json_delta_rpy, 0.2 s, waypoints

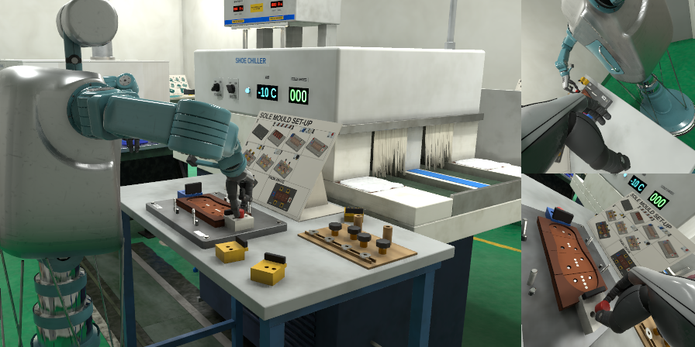R 394 -250 65, 1 2 -100, 87 50 2, 6, tips 16 33 124, 15 62 125, 7 45 63. L 316 321 153, 0 0 -100, 18 98 0, 68, tips 15 -5 125, 21 -88 125, 4 -88 125. Base. Camera -230 -1279 442, 54 81 -23, 83 -55 1

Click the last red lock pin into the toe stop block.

{"right": {"position": {"x": 0.0, "y": 0.0, "z": 1.8}, "rotation": {"roll": 0.0, "pitch": -0.1, "yaw": 0.0}, "grip": 0.00, "thumb": {"thumb_x": 0.0, "thumb_y": -0.1, "thumb_z": 0.0}, "index": {"index_x": 0.0, "index_y": 0.1, "index_z": 0.1}, "middle": {"middle_x": 0.0, "middle_y": -0.5, "middle_z": 0.7}}, "left": {"position": {"x": -0.1, "y": -0.1, "z": 0.0}, "thumb": {"thumb_x": 0.1, "thumb_y": 0.5, "thumb_z": 0.0}, "index": {"index_x": -0.1, "index_y": -0.2, "index_z": 0.1}, "middle": {"middle_x": 0.1, "middle_y": 0.1, "middle_z": 0.0}}, "base": {"forward": 0.1, "left": 0.0, "turn_left": 0.0}}
